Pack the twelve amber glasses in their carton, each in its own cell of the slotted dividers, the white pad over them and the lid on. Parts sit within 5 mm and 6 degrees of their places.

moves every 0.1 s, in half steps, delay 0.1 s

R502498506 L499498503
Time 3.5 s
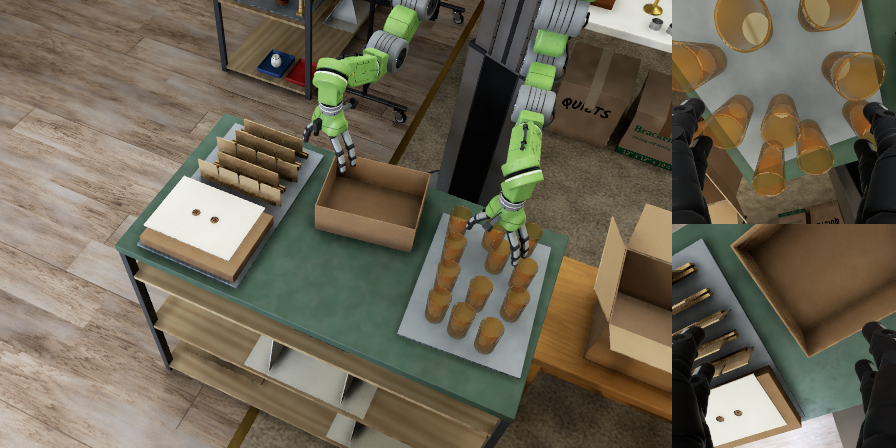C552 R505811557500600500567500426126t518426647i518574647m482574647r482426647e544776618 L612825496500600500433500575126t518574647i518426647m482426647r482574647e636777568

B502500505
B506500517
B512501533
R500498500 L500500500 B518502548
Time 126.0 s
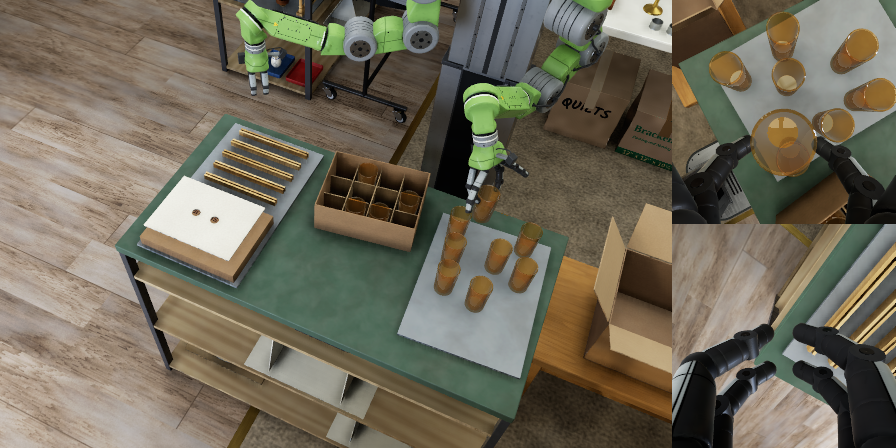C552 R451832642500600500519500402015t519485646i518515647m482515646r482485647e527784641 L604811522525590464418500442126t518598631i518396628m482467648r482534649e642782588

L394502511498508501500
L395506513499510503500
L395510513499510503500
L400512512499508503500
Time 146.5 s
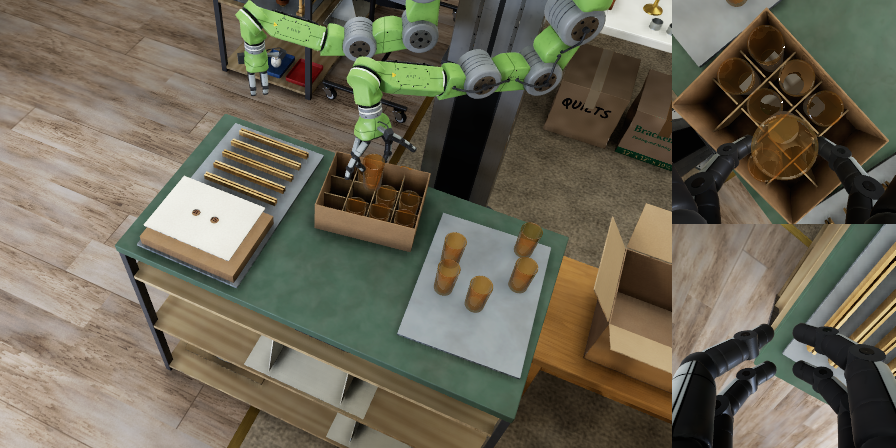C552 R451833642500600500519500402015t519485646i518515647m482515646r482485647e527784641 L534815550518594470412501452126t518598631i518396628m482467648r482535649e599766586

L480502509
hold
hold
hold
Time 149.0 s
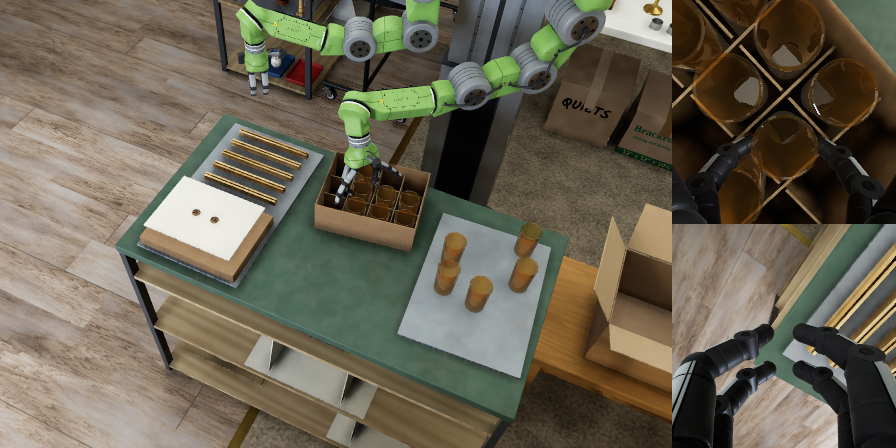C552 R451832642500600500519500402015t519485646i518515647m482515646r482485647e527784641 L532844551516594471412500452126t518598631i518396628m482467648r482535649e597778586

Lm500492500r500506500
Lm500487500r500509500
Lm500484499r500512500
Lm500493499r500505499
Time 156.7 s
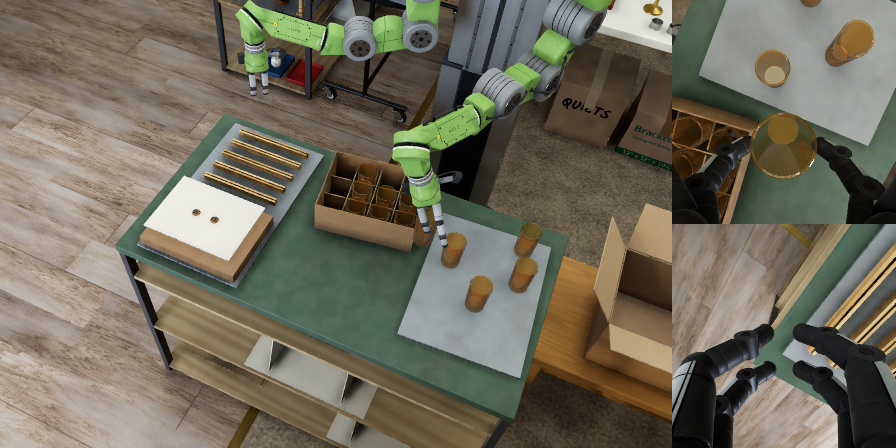C552 R451833642500600500520500402015t519485646i518515647m482515646r482485647e527783641 L570811505534594500503499400126t518598631i518396628m482466648r482534648e606756556

L459496550500462500500e473484503
L460498548501464502500e475486502
L461498546501464502500e478488503
L464498543501462502500e479492502
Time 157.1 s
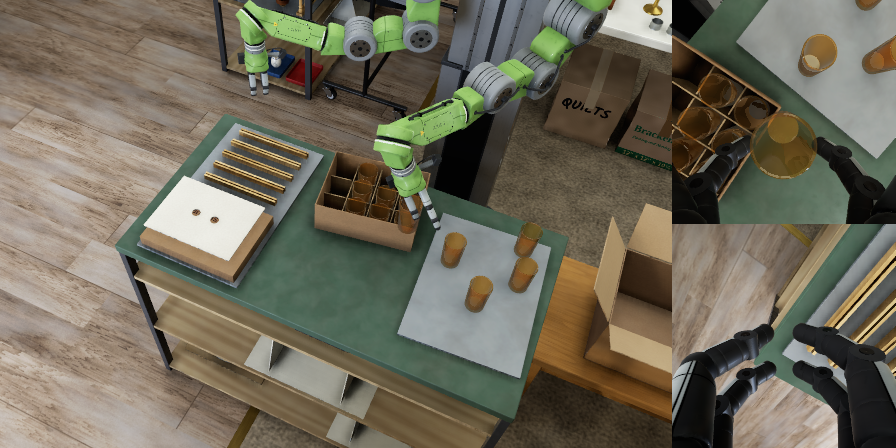C552 R451832642500600500519500402015t519485646i518515647m482515646r482485647e527783641 L558812517533594511534499406126t518598631i518396628m482466648r482534648e599753557

L466498542501462502500e482492502
L466500542501464502500e483492504
L466500539499464503500e484498506
Re497500499 L466500539500462500500e486502504
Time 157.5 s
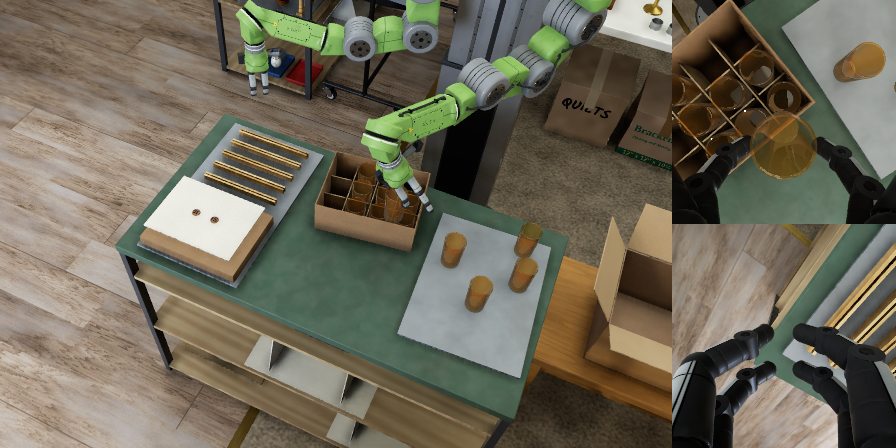C552 R451832642500600500519500402015t519485646i518515647m482515646r482485647e527784641 L550812526528594520559499419126t518598631i518396628m482466648r482534648e596751558

Re497496499 L468498538500462500500e486506504
L470500537501464502500
L471502536499464503500
L470500534499462503500
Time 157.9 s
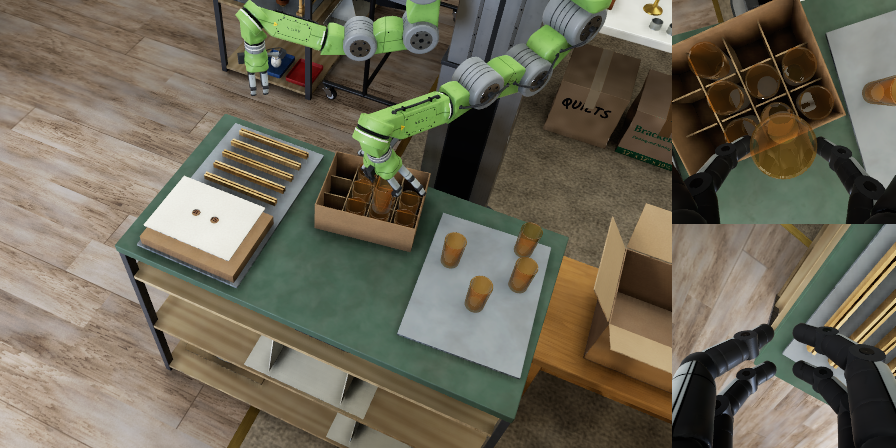C552 R451832642500600500520500402015t519485646i518515647m482515646r482485647e527783641 L543812533523594526577499436126t518598631i518396628m482466648r482534648e594752559

L472500533501462502500
L472500533501464502500
L472500533500464500500
L471500532500464500500
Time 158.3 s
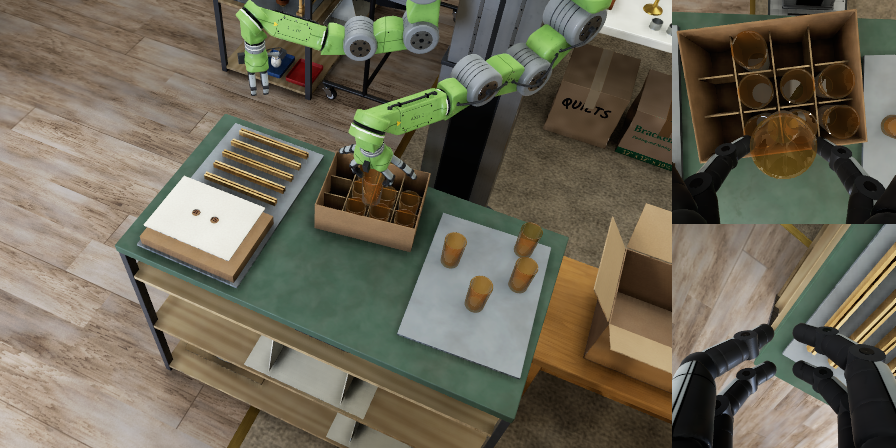C552 R451832642500600500519500402015t519485646i518515647m482515646r482485647e527783641 L535813541514594531592499461126t518598631i518396628m482466648r482534648e593752561

L472502531499464503500
L474502529499462503500
L474500529501462502500
L474500529501464502500
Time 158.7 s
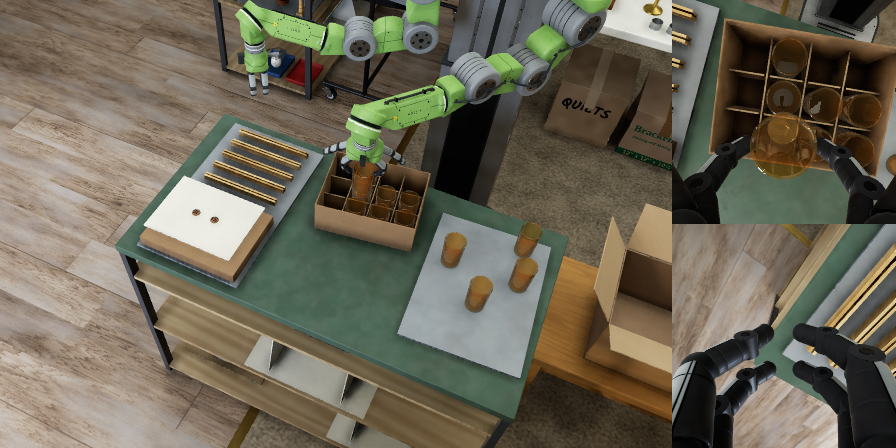C552 R451833642500600500519500402015t519485646i518515647m482515646r482485647e527783641 L528814548504594534599500488126t518598631i518396628m482466648r482534648e593753564

L474500529500464500500
L475500527500464500500
L475500527499464503500
L476502526499464503500
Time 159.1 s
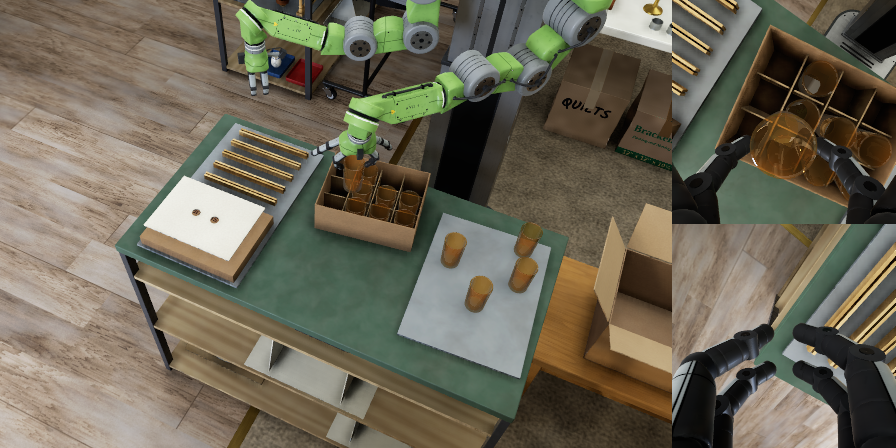C552 R451833642500600500519500402015t519485646i518515647m482515646r482485647e527783641 L520814554494594534598499520126t518598631i518396628m482466648r482534648e594754569

L477500527500462500500
L476500526500462500500
L478500524499464503500
L480500521499468503500
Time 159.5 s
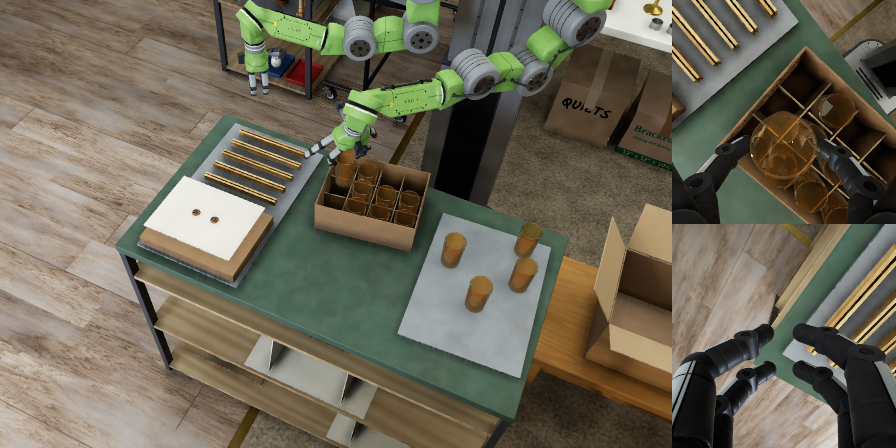C552 R451832642500600500519500402015t519485646i518515647m482515646r482485647e527783641 L514815560485594530588499547126t518598631i518396628m482466648r482534648e595756573

L490498514500482500500
L499498506500494500500
hold
hold
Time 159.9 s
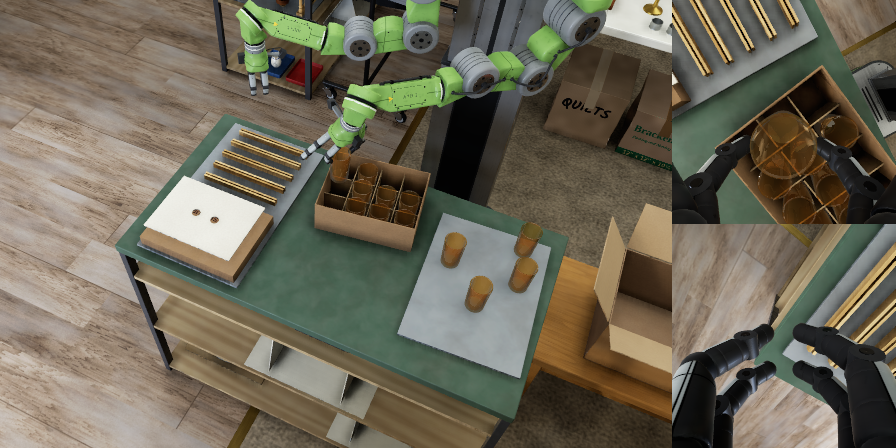C552 R451832642500600500519500402015t519485646i518515647m482515646r482485647e527783641 L511816562481594528582500557126t518598631i518396628m482466648r482534648e595757574

hold
hold
L504496502
hold
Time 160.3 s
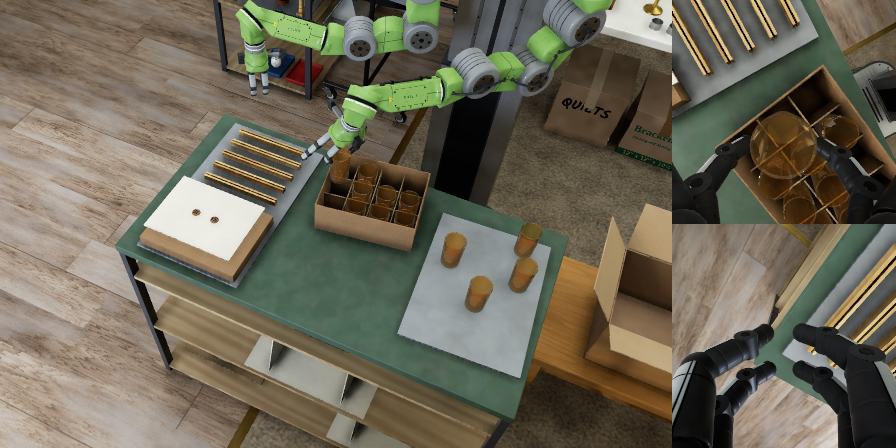C552 R451832642500600500519500402015t519485646i518515647m482515646r482485647e527783641 L511816562481594528582500557126t518598631i518396628m482466648r482534648e595757574

hold
hold
L504508499
Re497498499 L504520499e497520499
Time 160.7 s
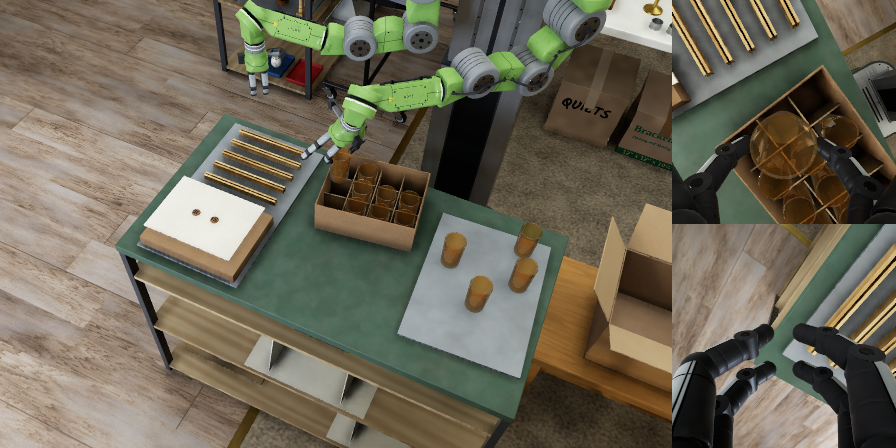C552 R451832642500600500519500402015t519485646i518515647m482515646r482485647e527783641 L511815562481594528582500557126t518598631i518396628m482466648r482534648e595757574

L504534499
L504544499
L504554502
L504562502
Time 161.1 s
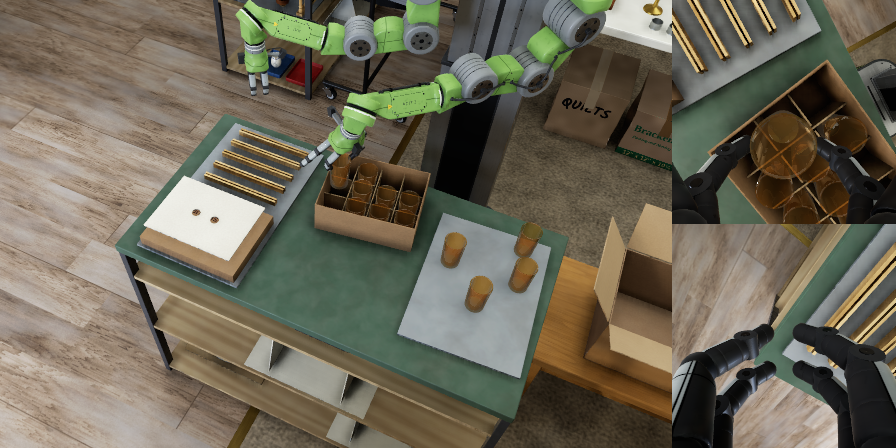C552 R451832642500600500519500402015t519485646i518515647m482515646r482485647e527783641 L511824561481594528582500557126t518598631i518396628m482466648r482534648e595763574

L504560502
L506552501
L504540499
L503532501
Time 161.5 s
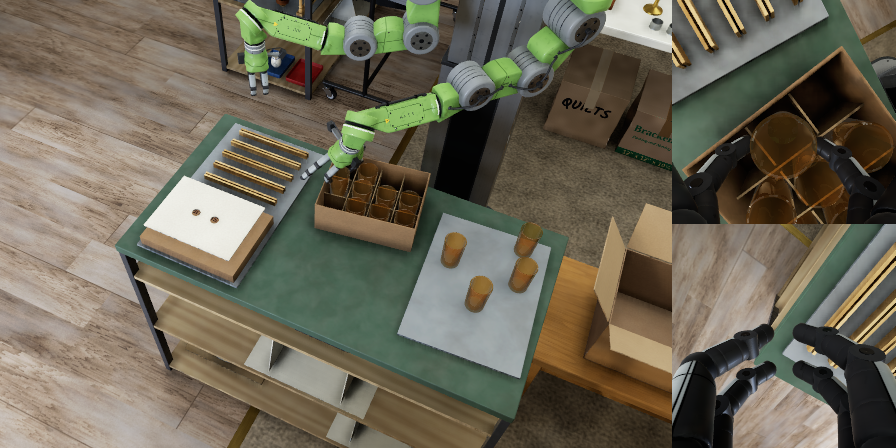C552 R451832642500600500519500402015t519485646i518515647m482515646r482485647e527783641 L512837562481594529582499557126t518598631i518396628m482466648r482534648e595768573

L503524501
L504518502
L504512502
L504508502
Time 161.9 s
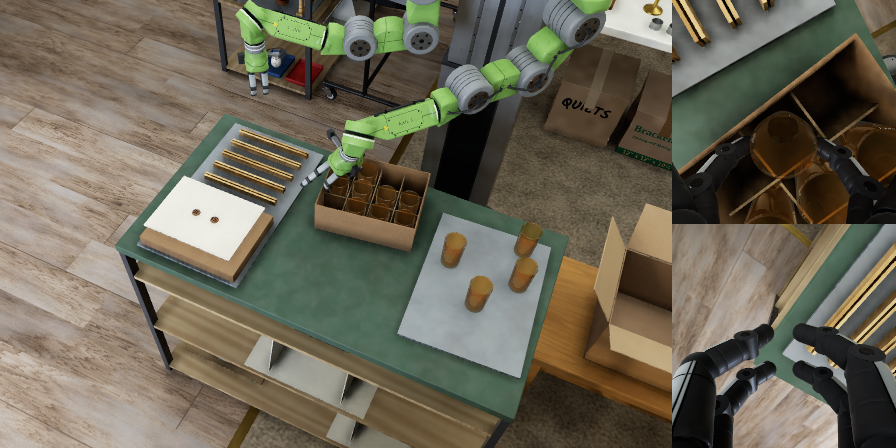C552 R451832642500600500519500402015t519485646i518515647m482515646r482485647e527783641 L512843562481594528582500557126t518598631i518396628m482466648r482534648e594770573

hold
hold
Lm500496500r500502500
Lm500493500r500504500
Lm500490500r500505500
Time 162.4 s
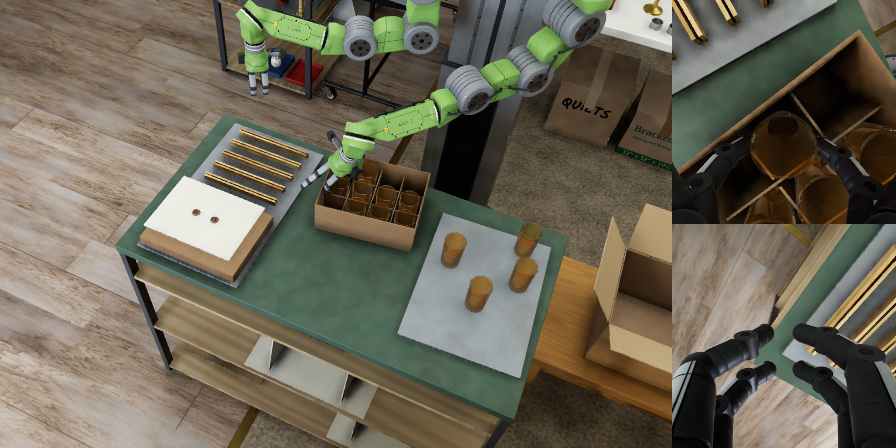C552 R451832642500600500519500402015t519485646i518515647m482515646r482485647e527783641 L512844562481594528582500557126t518598631i518396628m482464648r482535648e594770573

Lm500493500
L503500501m500500499r500500499
Lm500504499
Lm500508498
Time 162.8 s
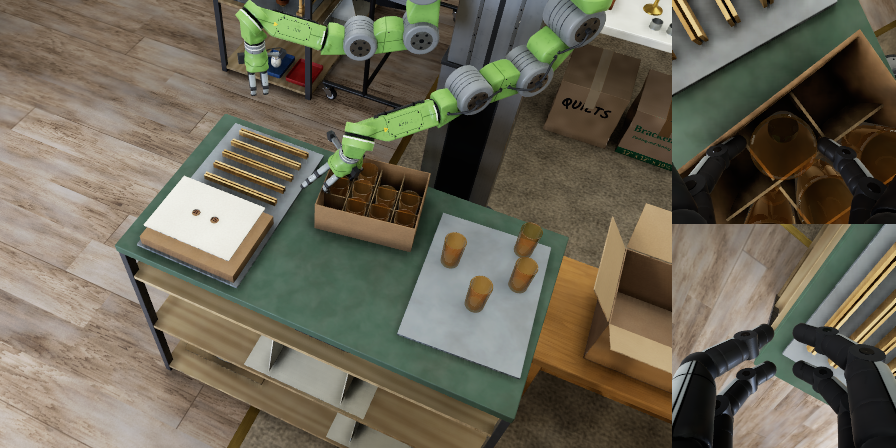C552 R451832642500600500519500402015t519485646i518515647m482515646r482485647e527783641 L512844562481594528582500557126t518598631i518396628m482459648r482538648e594770573

Lm500504499
L504498502m500501500
hold
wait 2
L503476501
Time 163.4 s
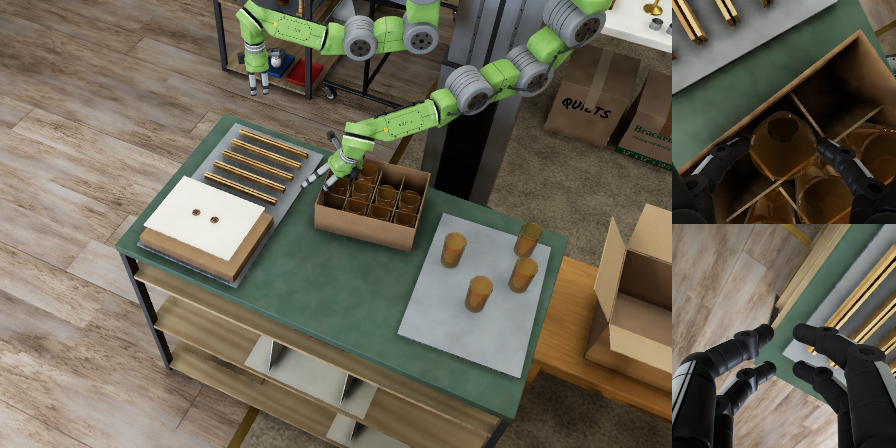C552 R451832642500600500519500402015t519485646i518515647m482515646r482485647e527783641 L512844562481594528582500557126t518598631i518396628m482463647r482537647e594770573

L504450499
L513432491500498500500
L525430480500494500500
L547448459503490501500
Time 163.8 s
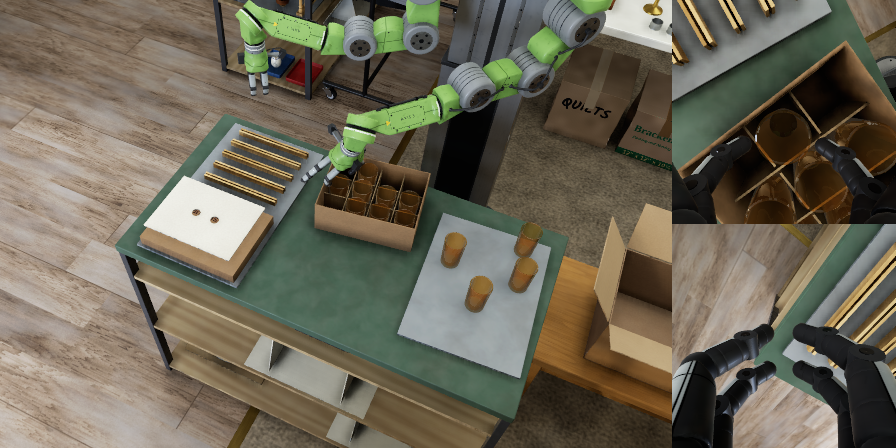C552 R451833642500600500519500402015t519485646i518515647m482515646r482485647e527783641 L513833560480594528581500558126t518598631i518396628m482463647r482537647e598766573

L569474437503488501500
L578488426503486501500
L578492426503484501500
L579494428503484501500
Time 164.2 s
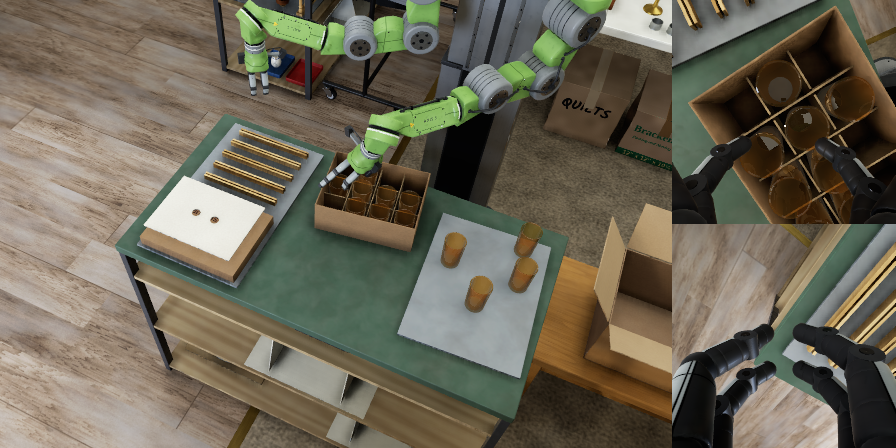C552 R451832642500600500519500402015t519485646i518515647m482515646r482485647e527783641 L527827546476593527575500566126t518598631i518396628m482463647r482537647e610768570

L579494428503486501500
L577494429500486500500
L576496427500484500500
L578498426503484501500
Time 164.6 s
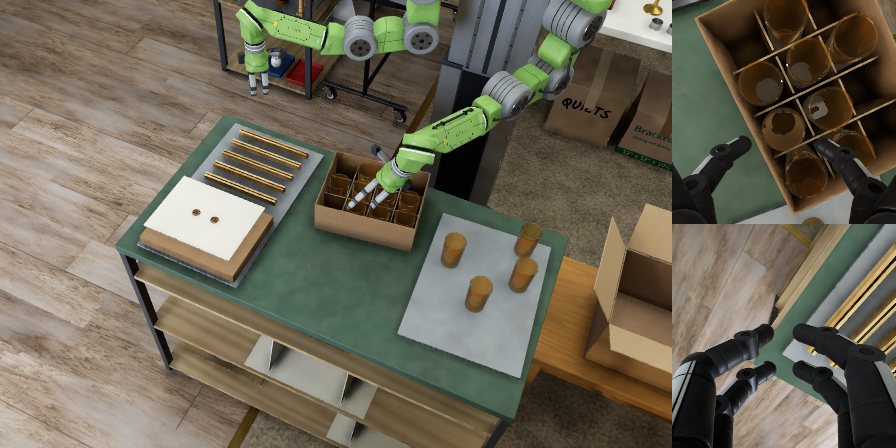C552 R451832642500600500519500402015t519485646i518515647m482515646r482485647e527783641 L541826532472593525568500573126t518598631i518396628m482463647r482537647e618769567

L579500428503486501500
L577502429500484500500
L576502427500484500500
L576504427501484502500
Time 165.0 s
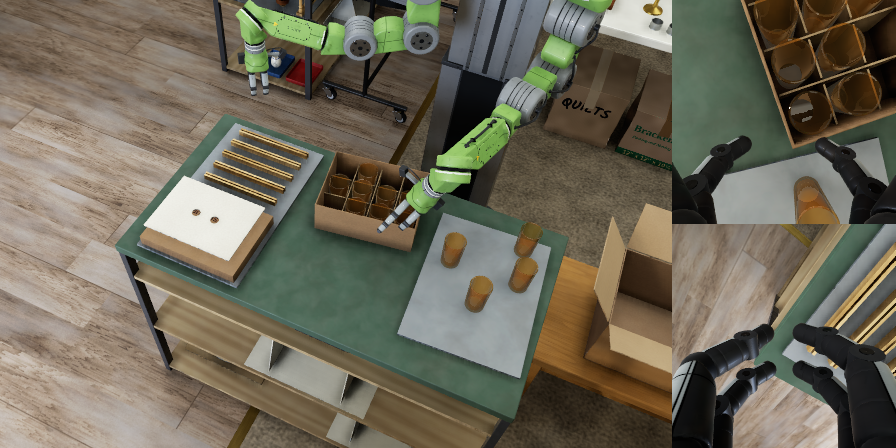C552 R451832642500600500519500402015t519485646i518515647m482515646r482485647e527783641 L558827516469592523559500581126t518598631i518396628m482463647r482537647e626769562

L577508429501486502500
L577510429500486500500
L577510429498484501500
L576512430498484501500
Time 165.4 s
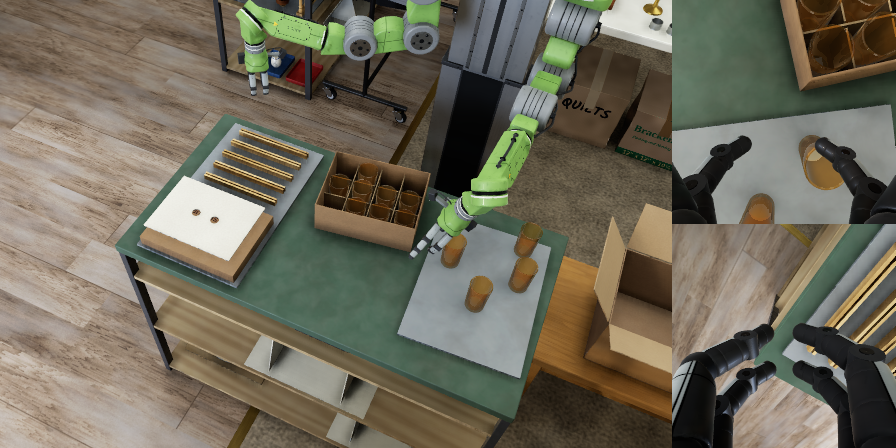C552 R451832642500600500519500402015t519485646i518515647m482515646r482485647e527783641 L574828500465591520549499587126t518598631i518396628m482463647r482537647e632769555

L576512430500484500500
L576512430501484502500
L572510432499484503500
L561508444498488501500
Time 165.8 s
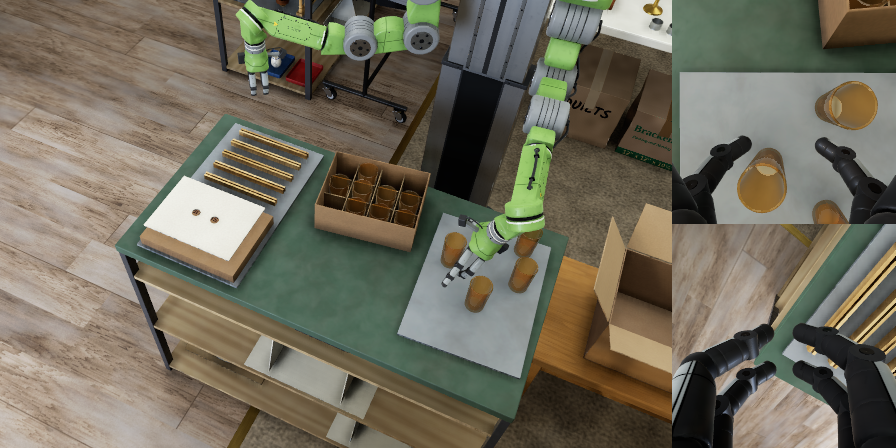C552 R451832642500600500519500402015t519485646i518515647m482515646r482485647e527783641 L592831482461591516537499593126t518598631i518396628m482463647r482537647e640768544

L545506460497492499500
L524502479497494499500
L508500494
hold
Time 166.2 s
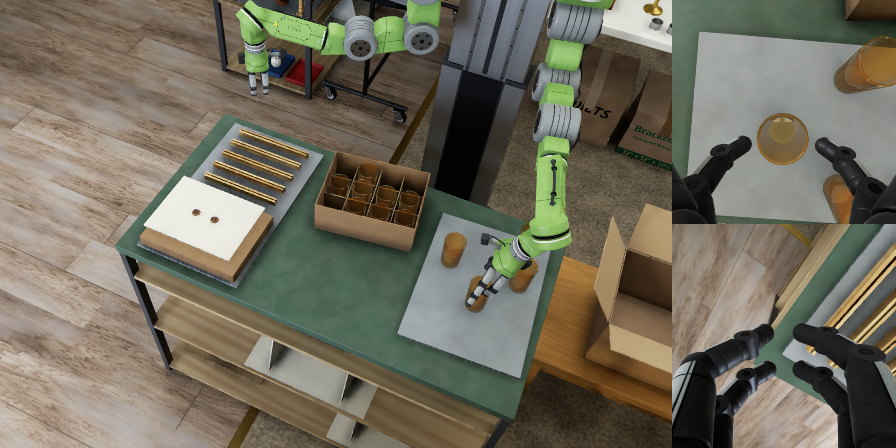C552 R451832642500600500519500402015t519485646i518515647m482515646r482485647e527783641 L600833474460591514532500595126t518598631i518396628m482463647r482537647e642767541

hold
hold
hold
hold
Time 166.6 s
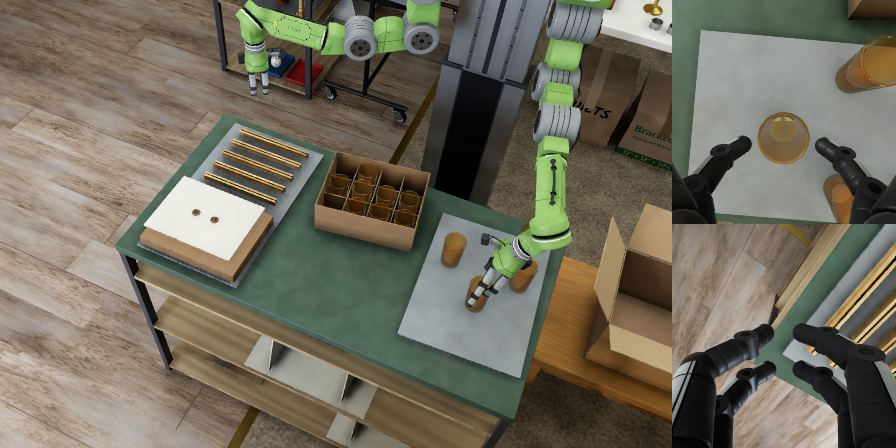C552 R451832642500600500519500402015t519485646i518515647m482515646r482485647e527783641 L600833474460591513531500595126t518598631i518396628m482463647r482537647e642767541

L501500502
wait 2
Le501542497
hold
L503504501
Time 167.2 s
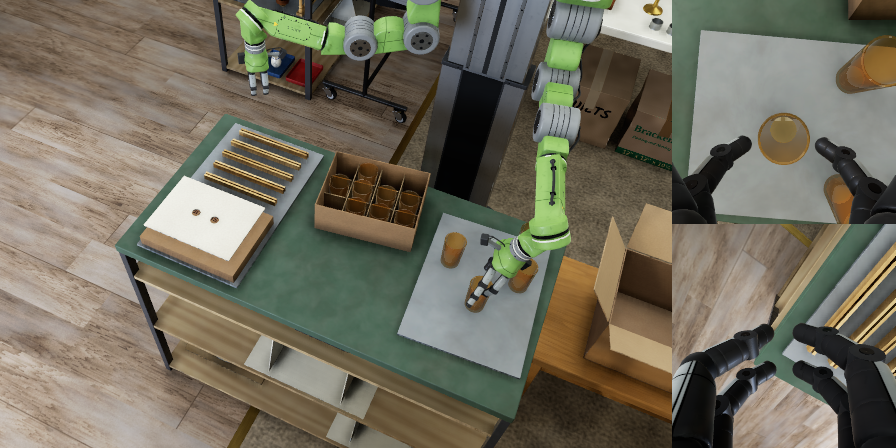C552 R451832642500600500519500402015t519485646i518515647m482515646r482485647e527783641 L600833474460591513531500595126t518598631i518396628m482463647r482537647e642767541

L506516501501500502500
Re499498498 L506526501e501522494
L504530502
L502530503
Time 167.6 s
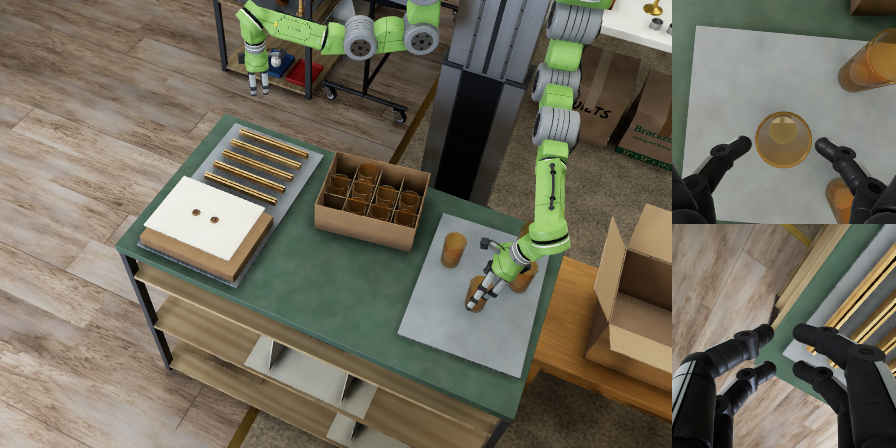C552 R451833642500600500519500402015t519485646i518515647m482515646r482485647e527783641 L600837474459590514531500595126t518598631i518396628m482463647r482537647e643770540

L501526502
L501518502
L503508501
hold
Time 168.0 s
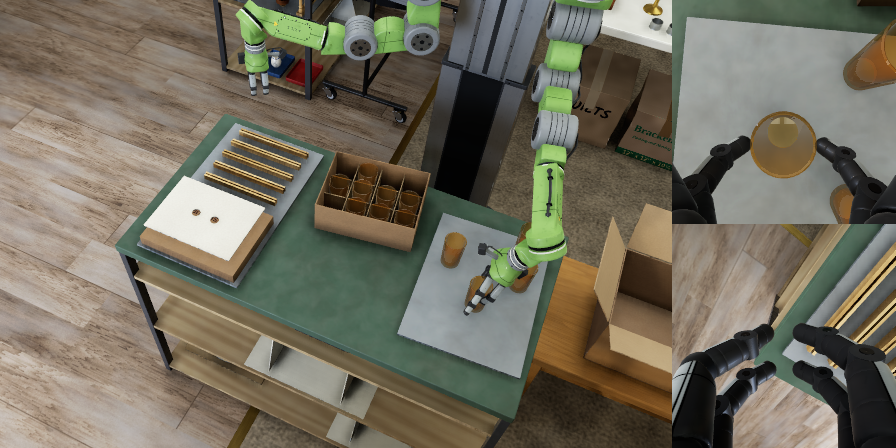C552 R451832642500600500519500402015t519485646i518515647m482515646r482485647e527783641 L600842474459590514532500595126t518598631i518396628m482463647r482537647e642773540

hold
hold
Lm500515500r500486500
hold
Lm500515499r500485499
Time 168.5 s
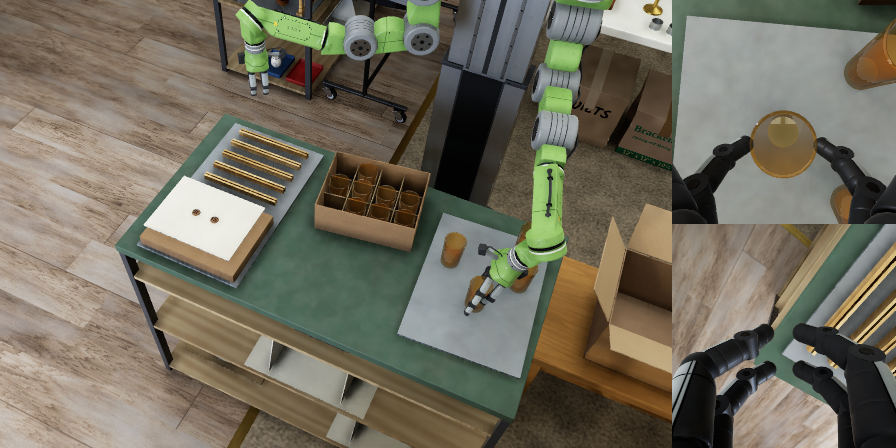C552 R451832642500600500519500402015t519485646i518515647m482515646r482485647e527783641 L600843474459590514531500595126t518598631i518396628m482466648r482535648e642773540

Lm500518497r500482497
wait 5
Re502490499 L501482502
L501460502e499488503
L501432502500494500500e501488509
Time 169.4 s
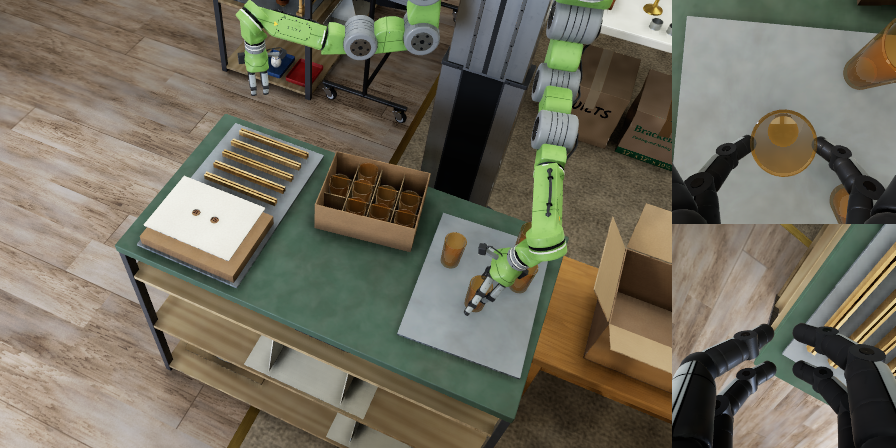C552 R451832642500600500520500402015t519485646i518515647m482515646r482485647e527781641 L600840474460590514531500595126t518598631i518396628m482467648r482534648e642771540

L502416503500488500500e503492512
L499400503501484502500e502480511
L492402510501484502500
L468416524501484502500
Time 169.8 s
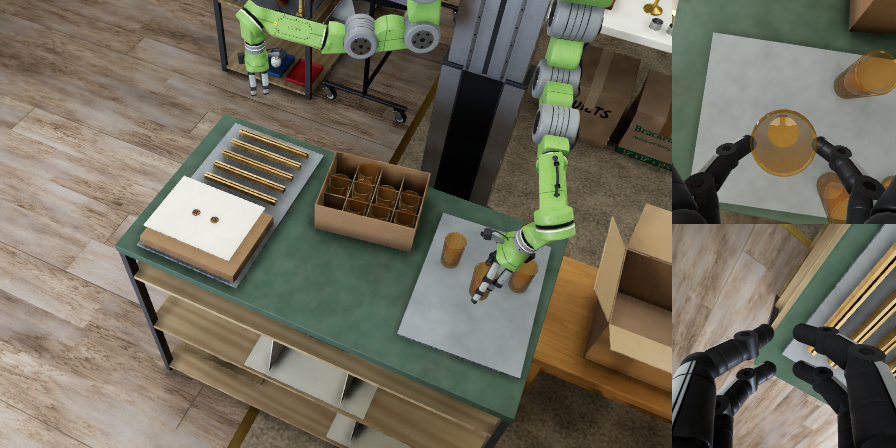C552 R451832642500600500519500402015t519485646i518515647m482515646r482485647e527781641 L600821474458590509522500598126t518598631i518396628m482467648r482534648e643768544

L444440542503482501500
L428466553501482502500
L420486561501484502500
L417494563501484502500
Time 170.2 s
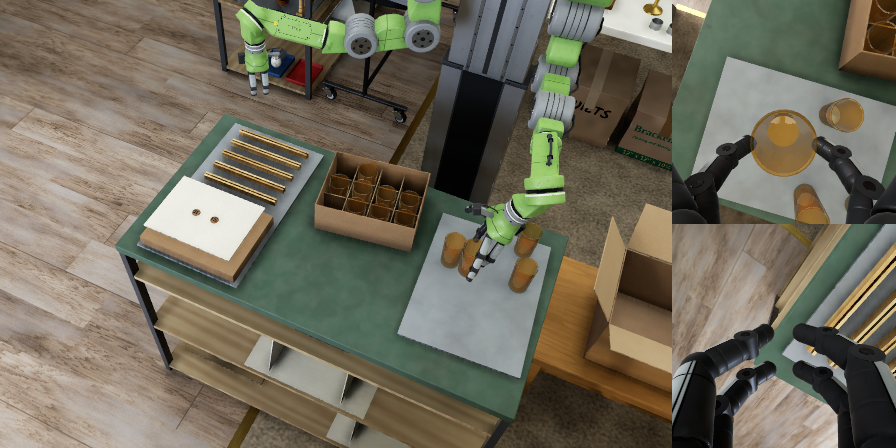C552 R451832642500600500519500402015t519485646i518515647m482515646r482485647e527781641 L589811482457590504510500599126t518598631i518396628m482467648r482534648e640766552

L419496562501482502500
L419498562501482502500
L420498561501484502500
L420500564499484503500
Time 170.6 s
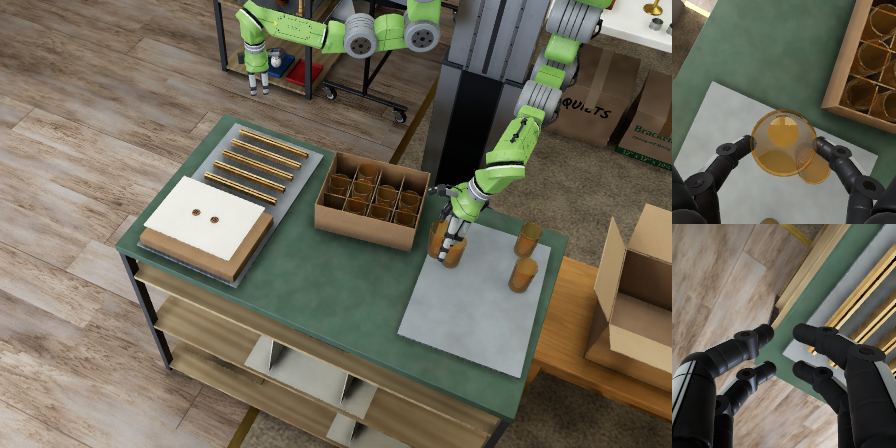C552 R451832642500600500519500402015t519485646i518515647m482515646r482485647e527781641 L568811497457590498495500600126t518598631i518396628m482467648r482534648e633769564

L419498562499482503500
L420500561501482502500
L420500561498484501500
L420502564498484501500
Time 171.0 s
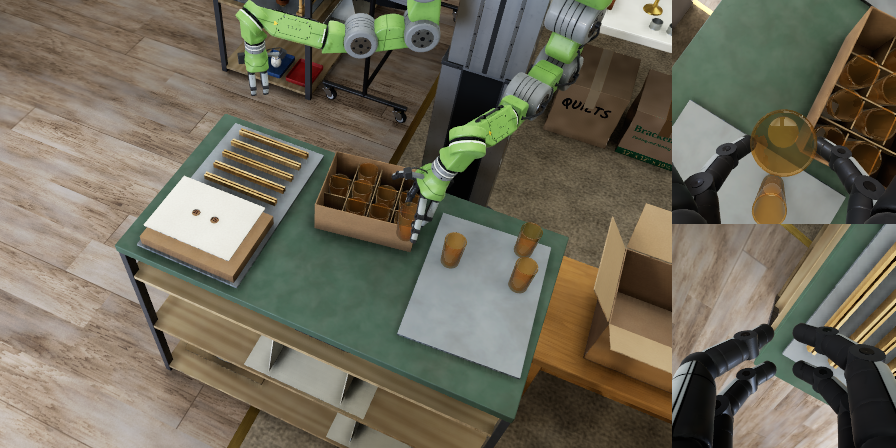C552 R451832642500600500519500402015t519485646i518515647m482515646r482485647e527781641 L549811510457590492482500598126t518598631i518396628m482467648r482534648e628770571

L420502564499482503500e464504522
L419504562501482502500e460504520
L420506561501484502500
L420504561499484503500
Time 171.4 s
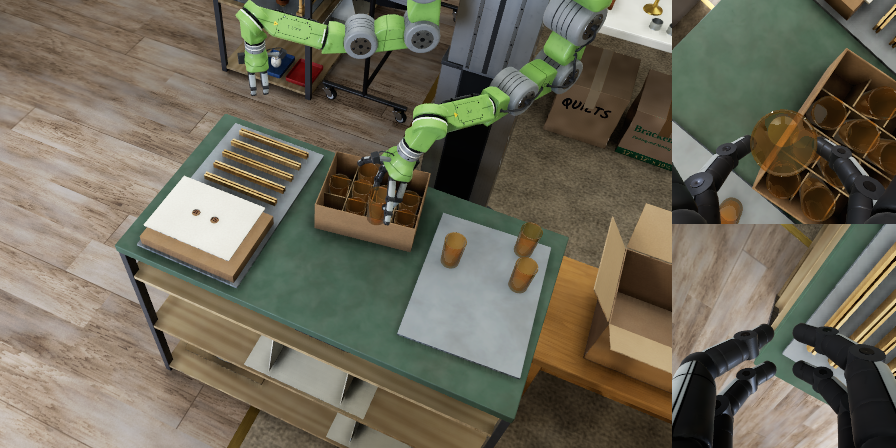C552 R451832642500600500519500402015t519485646i518515647m482515646r482485647e527782641 L531813523458590486469500595126t518598631i518396628m482467648r482534648e619770575

L421504562499482503500
L425504560499484503500
L431502556498486501500
L447502543498488501500
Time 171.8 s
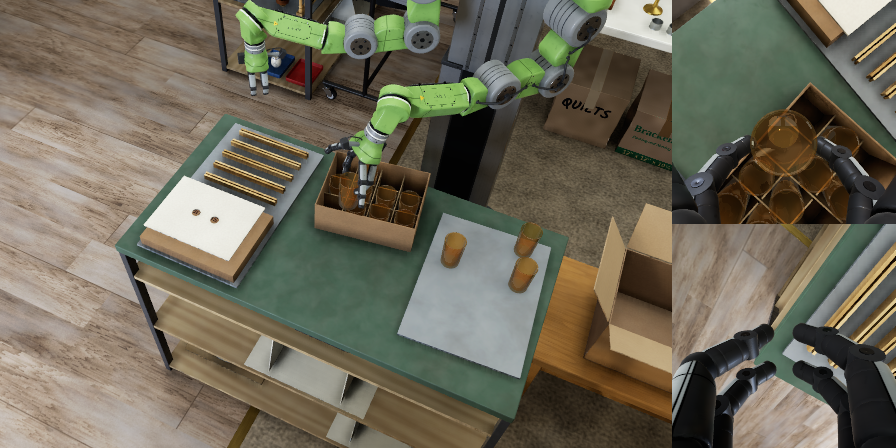C552 R451832642500600500519500402015t519485646i518515647m482515646r482485647e527782641 L513814536460589481457500590126t518598631i518396628m482467648r482534648e607767579

L464500529499492503500
L486500514
L501498504
hold
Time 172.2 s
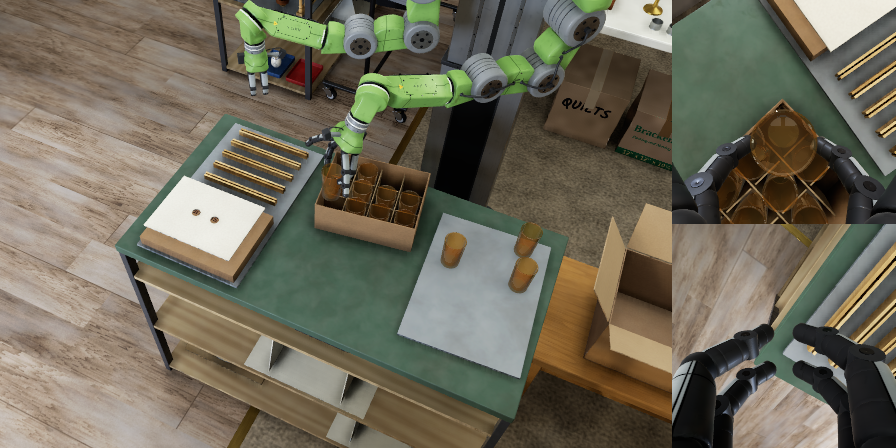C552 R451833642500600500519500402015t519485646i518515647m482515646r482485647e527782641 L506815541460589478452500588126t518598631i518396628m482467648r482534648e604766581

hold
hold
hold
L503508501
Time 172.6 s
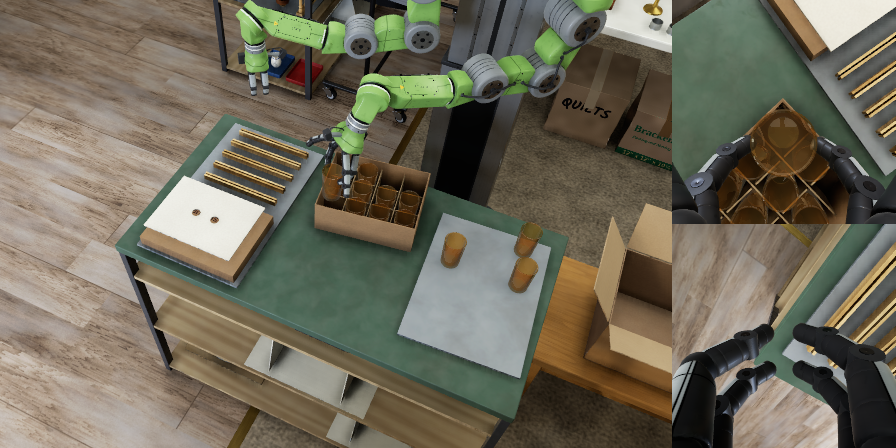C552 R451832642500600500519500402015t519485646i518515647m482515646r482485647e527782641 L506815541460589479452500588126t518598631i518396628m482467648r482534648e604767581

L506520501500498500500
L507534500
L506544501500500500500
L503556501
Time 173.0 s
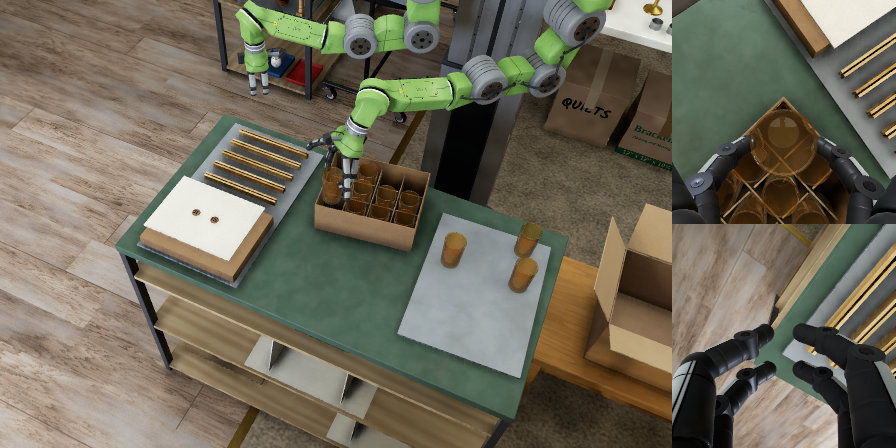C552 R451832642500600500519500402015t519485646i518515647m482515646r482485647e527782641 L506820541460589478452500587126t518598631i518396628m482467648r482534648e604768581

L503562501
L504558502
L504550502
L504540502
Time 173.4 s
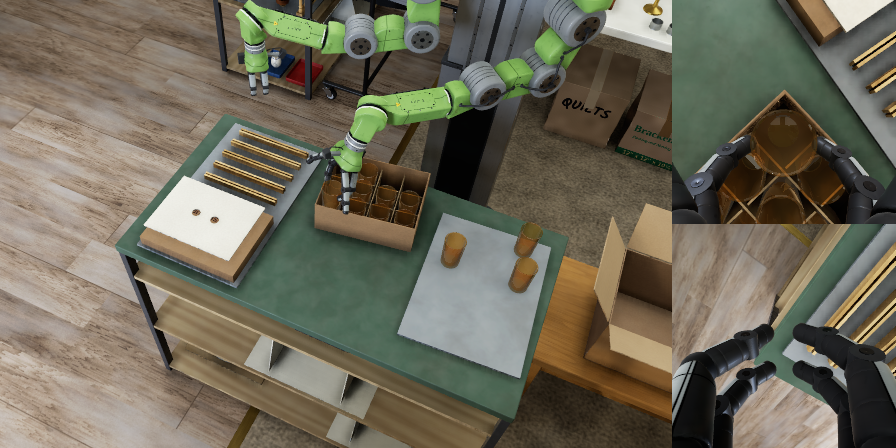C552 R451833642500600500519500402015t519485646i518515647m482515646r482485647e527782641 L506834541461589478452500588126t518598631i518396628m482467648r482534648e604774581

L504528502
L506514501
hold
L503498501
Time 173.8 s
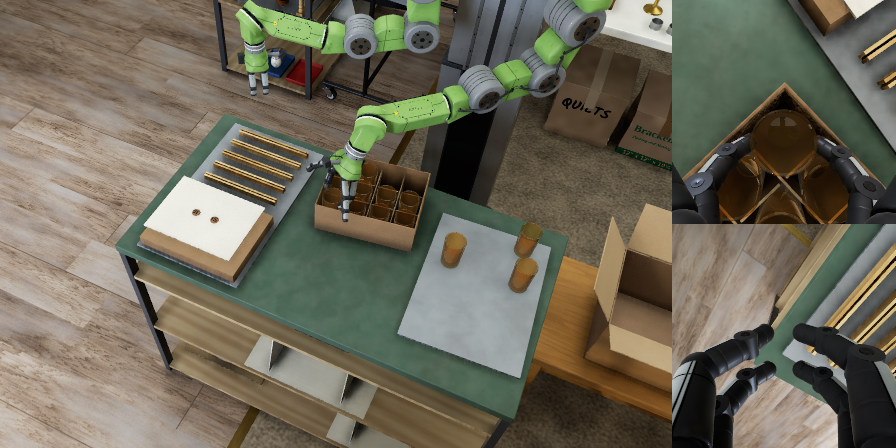C552 R451832642500600500519500402015t519485646i518515647m482515646r482485647e527782641 L507840541460589478452500588126t518598631i518396628m482467648r482534648e604776581

hold
hold
L501504502
L500510500
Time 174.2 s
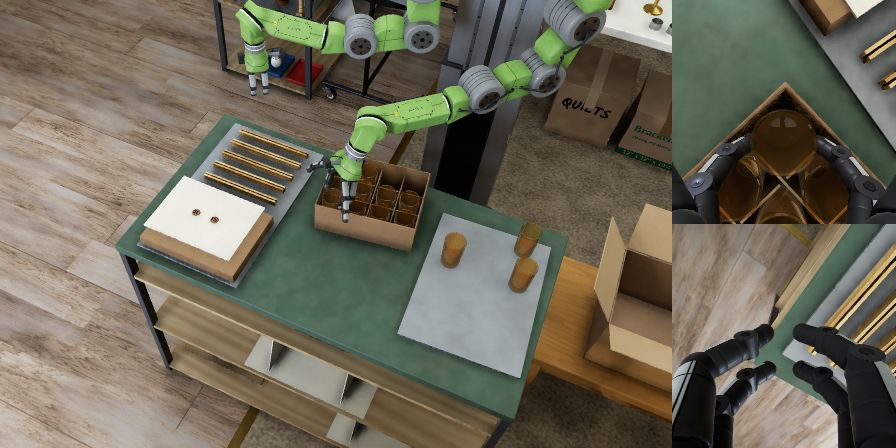C552 R451832642500600500519500402015t519485646i518515647m482515646r482485647e527782641 L506840541460589478452500588126t518598631i518396628m482467648r482534648e604776581

L500514500
L503512501
L503504501
hold
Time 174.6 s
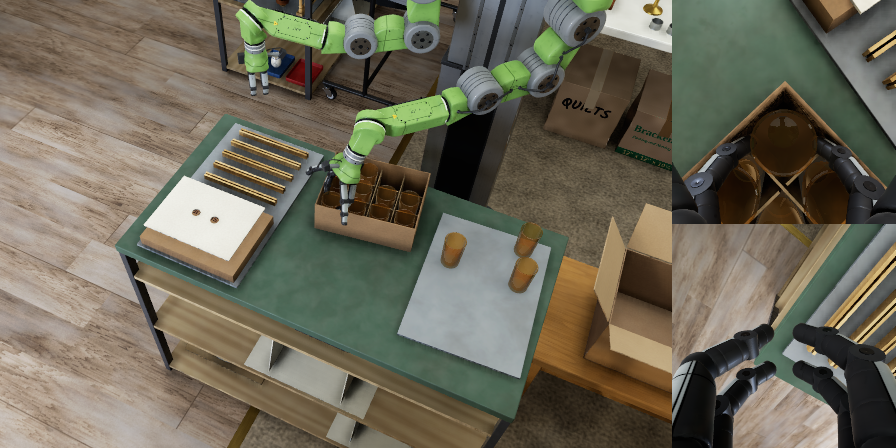C552 R451832642500600500519500402015t519485646i518515647m482515646r482485647e527782641 L506843541460589478452500588126t518598631i518396628m482467648r482534648e603777580

hold
Lm500494500r500503500
Lm500491500r500505500
Lm500489499r500506500
Lm500489499r500506500
